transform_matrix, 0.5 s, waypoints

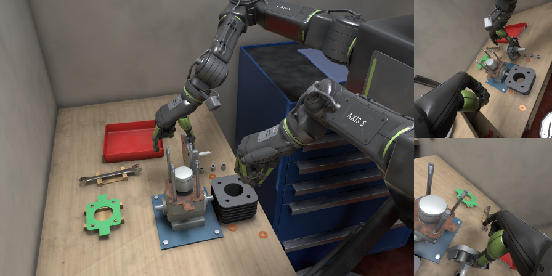R 455 -322 133, -1 -4 -100, 98 -18 0, 54, tips 13 -2 124, 16 90 126, 6 44 74, -10 40 66, -22 39 59. L 366 -39 215, 1 0 -100, -78 62 0, 0, tips 15 -44 124, 24 -52 126, 6 -53 125, -10 -41 60, -22 -40 55. Base. Camera 666 440 706, -31 -76 -57, -93 38 0
right matrix: 0.177 0.984 -0.008 0.455 0.983 -0.177 -0.039 -0.322 -0.039 -0.001 -0.999 0.133; gripper: 0.054; thumb: 0.013 -0.002 0.124; index: 0.016 0.090 0.126; middle: 0.006 0.044 0.074; ring: -0.010 0.040 0.066; little: -0.022 0.039 0.059
left matrix: -0.621 -0.784 0.006 0.366 -0.784 0.621 0.003 -0.039 -0.007 -0.003 -1.000 0.215; gripper: 0.000; thumb: 0.015 -0.044 0.124; index: 0.024 -0.052 0.126; middle: 0.006 -0.053 0.125; ring: -0.010 -0.041 0.060; little: -0.022 -0.040 0.055
base: 0.000 0.000 0.000

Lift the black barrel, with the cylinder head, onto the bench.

right matrix: 0.193 0.981 -0.005 0.452 0.981 -0.193 -0.029 -0.328 -0.030 0.000 -1.000 0.141; gripper: 0.047; thumb: 0.018 0.006 0.124; middle: 0.006 0.044 0.075; little: -0.021 0.039 0.059
left matrix: -0.621 -0.784 0.006 0.366 -0.784 0.621 0.003 -0.039 -0.006 -0.003 -1.000 0.215; gripper: 0.001; thumb: 0.015 -0.047 0.123; index: 0.023 -0.050 0.125; middle: 0.006 -0.052 0.125; ring: -0.010 -0.040 0.061; little: -0.021 -0.040 0.055
base: 0.000 0.000 0.001
